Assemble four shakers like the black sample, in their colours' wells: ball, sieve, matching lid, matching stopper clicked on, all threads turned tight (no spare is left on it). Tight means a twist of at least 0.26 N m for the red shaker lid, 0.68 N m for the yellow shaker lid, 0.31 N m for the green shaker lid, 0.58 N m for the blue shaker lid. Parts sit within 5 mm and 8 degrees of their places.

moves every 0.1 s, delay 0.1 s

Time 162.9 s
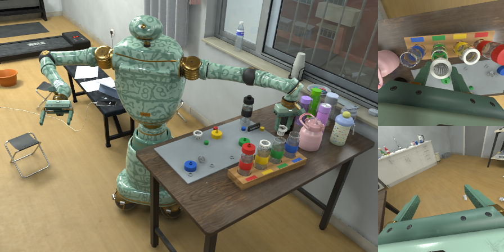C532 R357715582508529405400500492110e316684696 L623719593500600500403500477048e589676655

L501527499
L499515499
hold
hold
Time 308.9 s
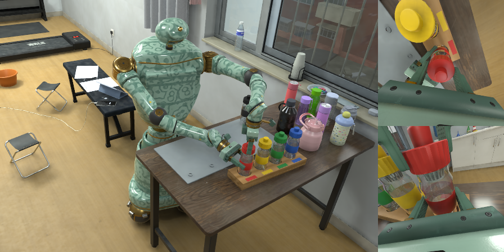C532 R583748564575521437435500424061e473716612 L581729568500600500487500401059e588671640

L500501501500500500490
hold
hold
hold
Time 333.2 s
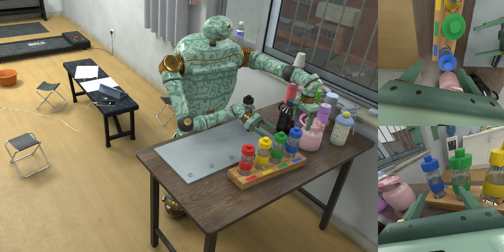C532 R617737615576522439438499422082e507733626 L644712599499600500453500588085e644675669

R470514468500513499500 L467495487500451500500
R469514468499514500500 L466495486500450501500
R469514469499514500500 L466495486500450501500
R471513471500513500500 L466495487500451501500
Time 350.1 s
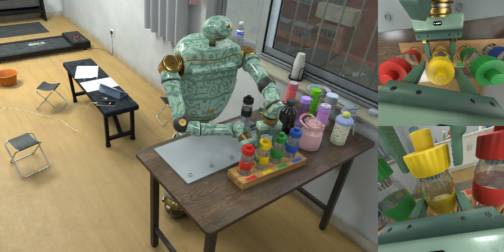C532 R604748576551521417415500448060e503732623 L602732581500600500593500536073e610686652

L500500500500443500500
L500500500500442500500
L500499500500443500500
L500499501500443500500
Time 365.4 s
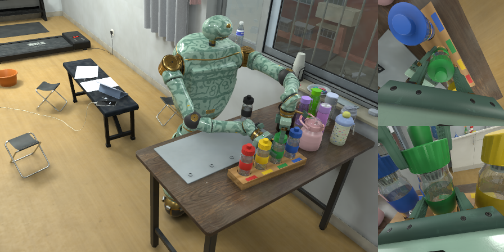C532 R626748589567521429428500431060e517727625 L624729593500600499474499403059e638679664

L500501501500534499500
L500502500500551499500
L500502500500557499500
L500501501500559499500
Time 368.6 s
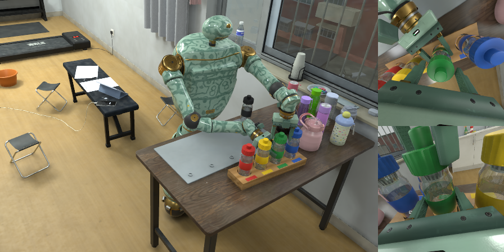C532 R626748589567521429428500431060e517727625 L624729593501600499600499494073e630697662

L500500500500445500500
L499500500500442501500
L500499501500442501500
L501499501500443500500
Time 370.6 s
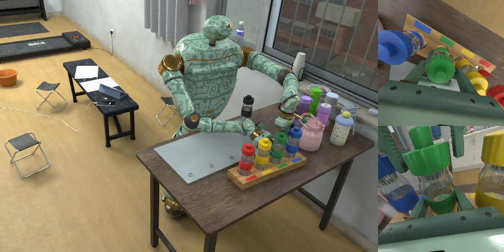C532 R626748589567521429428500431060e517727625 L623731593499600500438499421073e638679664

L500499500500465499500
hold
hold
hold
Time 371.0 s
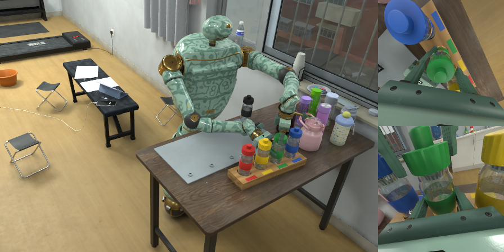C532 R626748589567521429428500431060e517727625 L623731593500600500475500403073e638676664

L500500501499500500460
L500500501500500500460
L500500500500500500460
L500500500500500500490
L500500500500500500490
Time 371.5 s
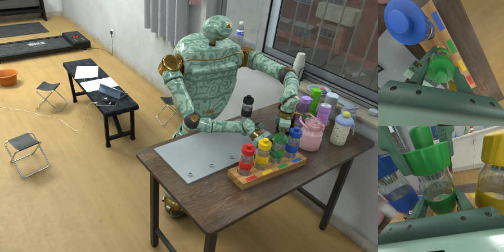C532 R626748589567521429428500431060e517727625 L623731593500600500475500403059e638677664

L500501500500500500490
hold
L500502500
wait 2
L500501500500513500500
L500501500500535500500
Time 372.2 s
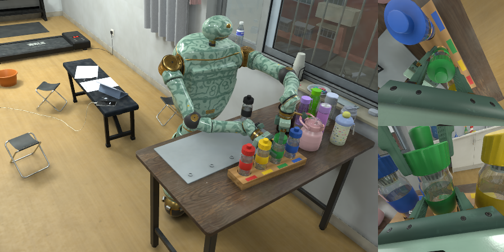C532 R626748589567521429428500431060e517727625 L623731593500600500474500403059e638677664

L500502500500551500500
L500502500500557500500
L500501500500559500500
L500501500500559499500
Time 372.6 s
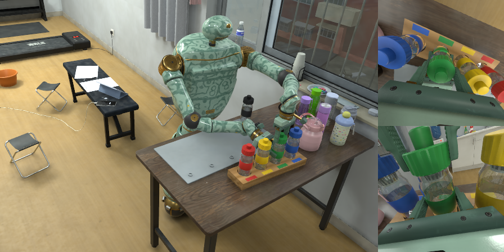C532 R626748589567521429427500431060e517727625 L624731593500600500412500453059e638681664

L500501500500558499500
L500501500500558499500
L500501500500559499500
L499501500500558499500
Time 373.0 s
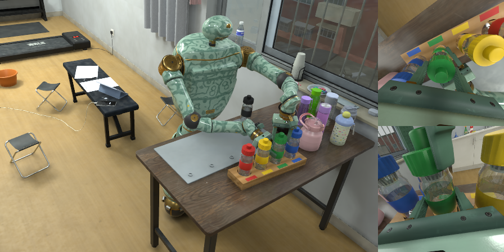C532 R626748589567521429427500431060e517727625 L624731593500600500403500523059e637684664

L499502500500558499500
L500501500500558499500
L500501500499559500500
L499501500499558500500
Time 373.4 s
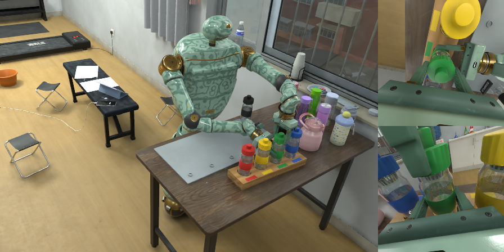C532 R626748589567521429427500431060e517727625 L624731593500600500452500588059e636687663

L499501500499559499500
L499501500499559499500
L499502500499559500500
L499501500499559500500
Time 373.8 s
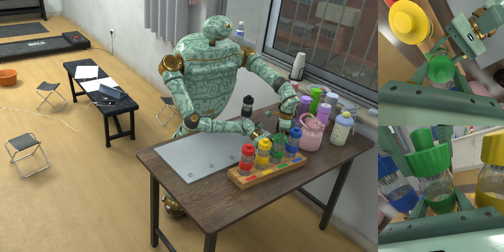C532 R626748589567520429427500431060e517727625 L624731593500600500532500595059e634691663

L499501500499558500500
L499501500500558500500
L499501500500559500500
L499501501499559501500
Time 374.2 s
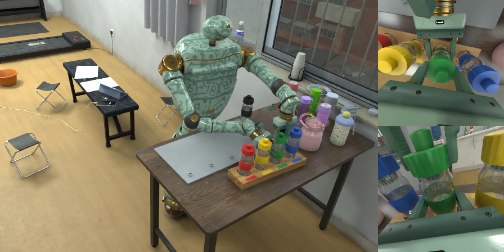C532 R626748589567520429427500431060e517727625 L624731593501600500592499539059e632694662

L499501501499545501500
L499501500500523501500
L499501500500507501500
hold
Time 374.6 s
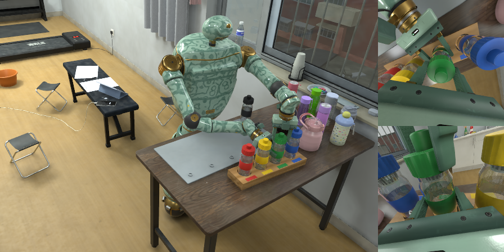C532 R626748589567521429427500431060e517727625 L624731593501600500599499489059e631696662

hold
L499501501500500501514
hold
hold
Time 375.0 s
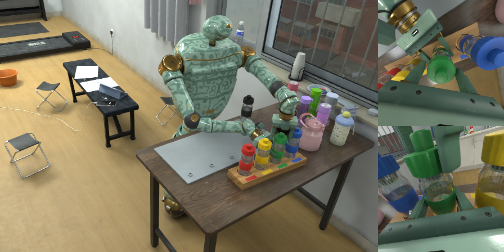C532 R626748589567521429428500431060e517727625 L624731593501600500599500489073e631696662

hold
L499499500500487500500
L500499500500465500500
L500499500500449500500
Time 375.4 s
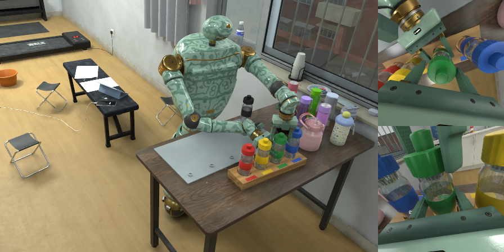C532 R626748589567521429428500431060e517727625 L623731593500600500600500501073e631696662

L500499501500443500500
L499500501500443500500
L500499500500443500500
L500500500500442500500
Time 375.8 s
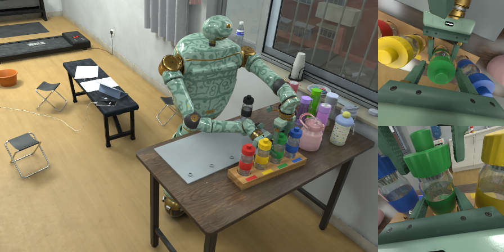C532 R626748589567521429428500431060e517727625 L623731593500600500568500573073e633693663

L500499501500442500500
L500499501500442500500
L500499500500443501500
L500499500500443501500
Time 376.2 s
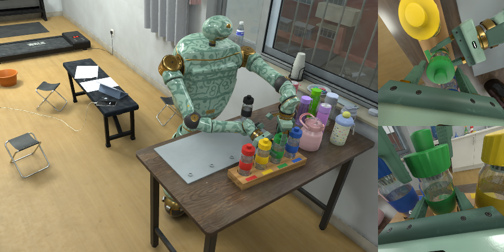C532 R626748589567521429428500431060e517727625 L623731593500600500491500600073e635689663

L500500501500443500500
L500499501500442500500
L500500500500442500500
L500499500500442501500
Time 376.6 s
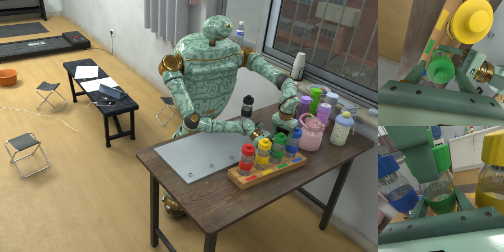C532 R626748589567521429428500431060e517727625 L624731593500600500414500552073e637685664

L499499500500443501500
L500499501500443500500
L500500501500442500500
L500499500500442500500
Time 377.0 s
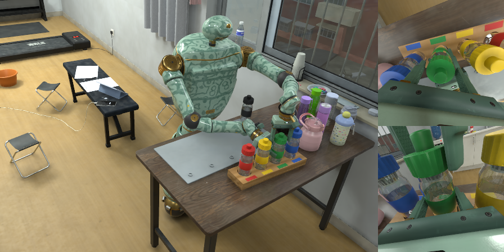C532 R626748589567521429428500431060e517727625 L624732594500600500402500482073e638682664

L499499500500443501500
L500499500499443501500
L500500501499442500500
L500499501500455500500
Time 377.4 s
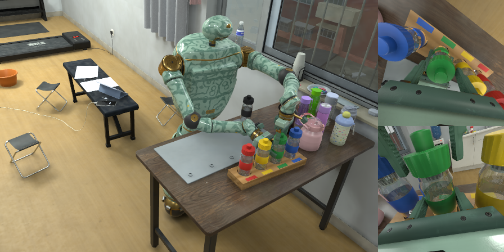C532 R626748589567521429428500431060e517727625 L624732593500600500446500416073e638678664

L499499500500477501500
L500499500
hold
hold
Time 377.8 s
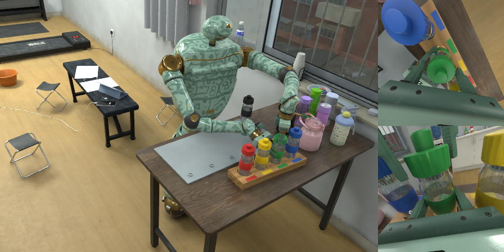C532 R626748589567521429428500431060e517727625 L623732594500600500475500403073e639676664

L500499500500500500460
L500499500500500500460
L499499500500500499460
L500500501500500500490
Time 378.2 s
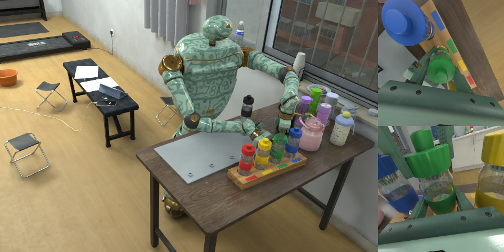C532 R626748589567521429428500431060e517727625 L624732593500600500475500403059e639676664

L500501501500500500490
L500502501500500500490
hold
hold
L500502500500511500500
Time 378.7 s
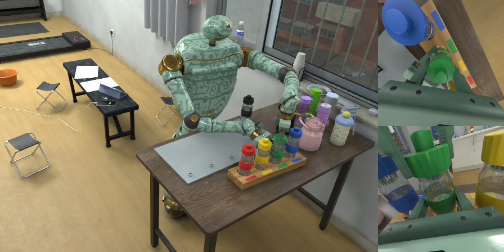C532 R626748589568521429428500431060e517727625 L623732594500600499475499403058e639676664

L500502500500530499500
L500502500500544499500
L500501501500549499500
L500501501500551499500
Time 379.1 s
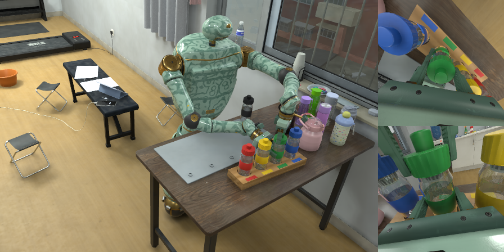C532 R626748589567521429428500431060e517727625 L623732593500600500436500423058e638679664

L500502500500551499500
L500501500500550499500
L500501500500550499500
L500502500500550499500
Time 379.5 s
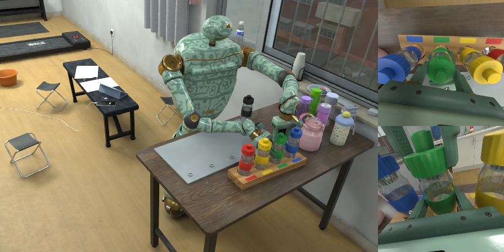C532 R626748589567520429428500431060e517727625 L623732594500600500403500476058e638682664

L500502500500550499500
L500501500499550499500
L500501500499551500500
L499502500499546500500
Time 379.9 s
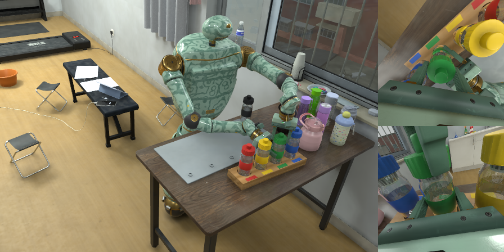C532 R626748589567520429428500431060e517727625 L624732594500600500411500545058e637685664

L499502500499538499500
L499501500499529500500
R500500500 L499501500499521500500
L499501500499515500500
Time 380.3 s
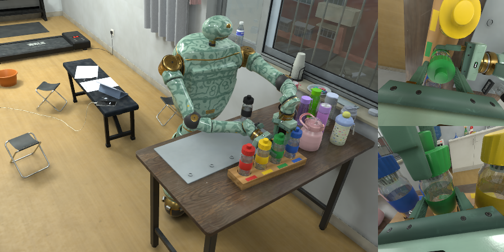C532 R626748589567520429427500431060e517727625 L624732594500600500451500587058e636687663

L499501500499511500500
L499502500499510500500
L499501500499509500500
L499501500499509500500
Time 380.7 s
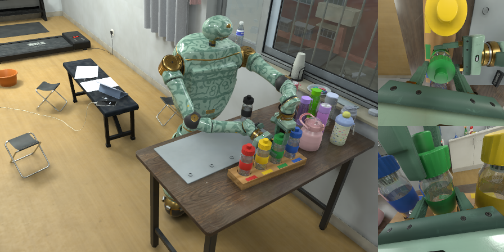C532 R626748589567520429427500431060e517727625 L624732594500600500464500593058e636688663

L499501500500509500500
L499501500499509500500
L499502500499508500500
L499502500499508500500
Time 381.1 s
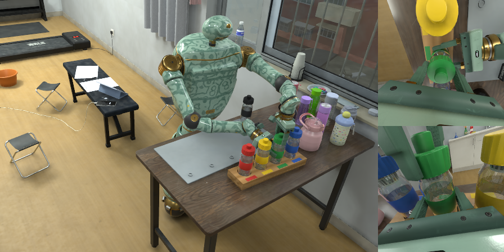C532 R626748589567520429427500431060e517727625 L624732593500600500476500597058e636688663

L499501500500509500500
L499501500499509500500
L499502501499509500500
L499502501499509500500
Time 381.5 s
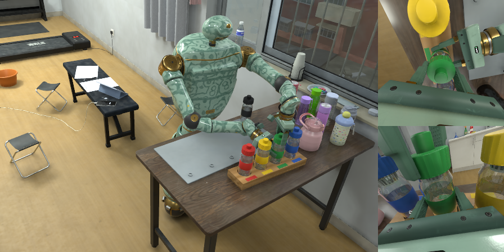C532 R626748589567520429427500431060e517727625 L624732593500600500488500599058e635689663

L499501500500509500500
L499502500500508500500
L499501500499507500500
L499501501499505500500
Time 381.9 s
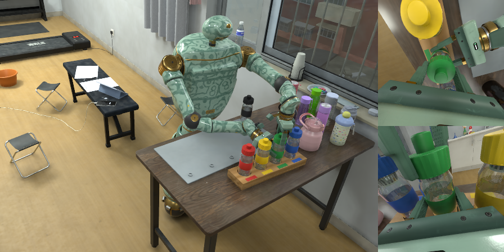C532 R626748589567520428427500432060e517727626 L624732593500600500498500600058e635689663

R500500500500500500500 L500500500500499500500
hold
hold
hold
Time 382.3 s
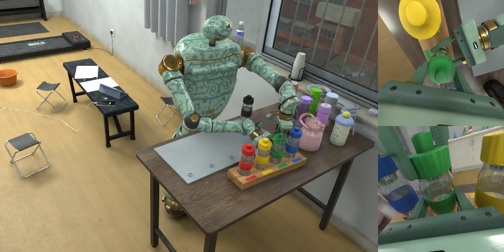C532 R626748589567520428427500432060e517727626 L624732593501600500500500600058e635689663

hold
R500500500500500500522 L500500500500499500522
hold
hold
L499499501
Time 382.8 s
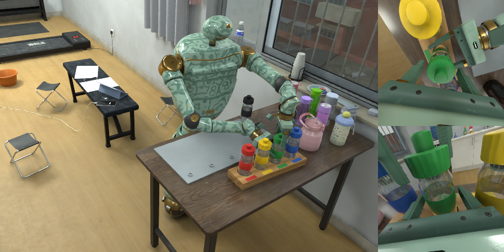C532 R626748589567521429427500432082e517727625 L624732593500600501499499600080e635689663

hold
hold
R498499502 L500497500500500500504
R491499510 L500486500
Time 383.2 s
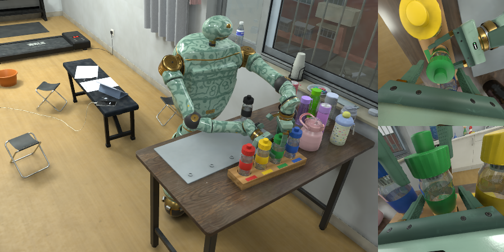C532 R626748589567520428427500432082e517727625 L624732593500600500499500600080e635689663

R484499518 L500475501500495500500
R478499526 L501472502500478500500
R479499531 L503475503500460500500
R498500532500498500500 L508480505500450500500
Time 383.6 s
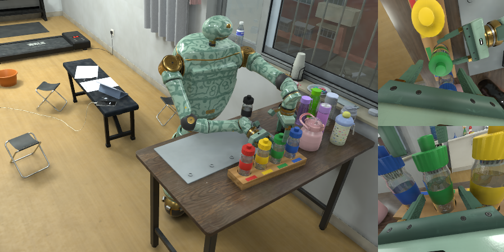C532 R620748596567520428427500432082e511731626 L624724594500600500486500599084e636684663

R519500530500496500500 L513483508499448500500
R534500527500495500500 L516486510499448500500
R536500523500495500500 L517487510500447500500
R530500518500495500500 L517488510500448501500
